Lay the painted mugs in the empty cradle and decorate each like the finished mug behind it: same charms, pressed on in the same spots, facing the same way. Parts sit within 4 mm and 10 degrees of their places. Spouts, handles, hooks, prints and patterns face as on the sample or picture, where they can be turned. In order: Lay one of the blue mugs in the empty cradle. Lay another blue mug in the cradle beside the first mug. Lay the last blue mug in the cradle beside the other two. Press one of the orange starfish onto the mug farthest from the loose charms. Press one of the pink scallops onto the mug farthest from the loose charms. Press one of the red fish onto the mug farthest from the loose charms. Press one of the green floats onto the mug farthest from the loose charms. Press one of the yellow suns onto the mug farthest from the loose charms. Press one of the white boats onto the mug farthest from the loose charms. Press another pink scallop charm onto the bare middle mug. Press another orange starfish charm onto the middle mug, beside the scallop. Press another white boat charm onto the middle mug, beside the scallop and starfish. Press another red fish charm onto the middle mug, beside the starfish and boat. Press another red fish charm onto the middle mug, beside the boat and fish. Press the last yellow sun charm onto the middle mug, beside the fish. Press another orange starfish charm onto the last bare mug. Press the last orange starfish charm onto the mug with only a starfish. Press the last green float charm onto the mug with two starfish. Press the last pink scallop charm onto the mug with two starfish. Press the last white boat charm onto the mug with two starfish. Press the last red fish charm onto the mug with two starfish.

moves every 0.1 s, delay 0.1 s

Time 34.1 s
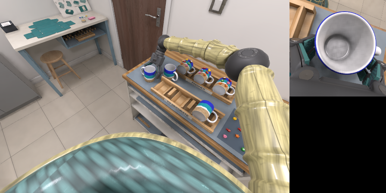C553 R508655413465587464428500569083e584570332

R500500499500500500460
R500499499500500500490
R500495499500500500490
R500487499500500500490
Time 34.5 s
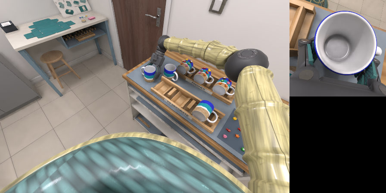C553 R508654413465586464428500569082e584570332

R500474500
R500463499
R502452498501497502500
R504448494502493504500
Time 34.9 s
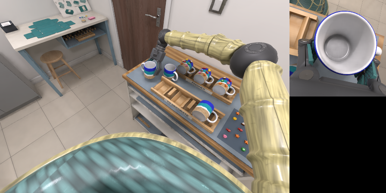C553 R508643413465587464428499569082e586564331

R509453487504484509500
R513463481506477514500
R515476479507473517500
R516486478508472517500
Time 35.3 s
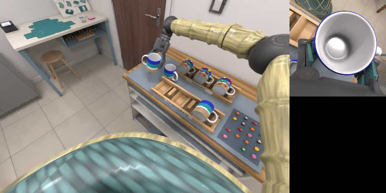C553 R513624406461584461412479542082e598557326

R515493478508472517500
R515496478508472518500
R516498477509473519500
R517499478509474519500
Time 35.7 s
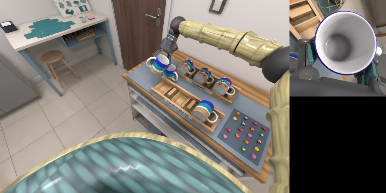C553 R520622396457578455412452500082e610564320

R516498478510474519500
R515498478510474519500
R515498477510475520500
R515498477511476521500
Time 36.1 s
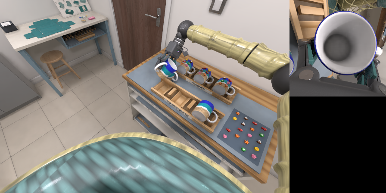C553 R527621387453573450437433462082e621573315

R515498478511476521500
R515498478511476520500
R515498478512477521500
R515497478512478522500
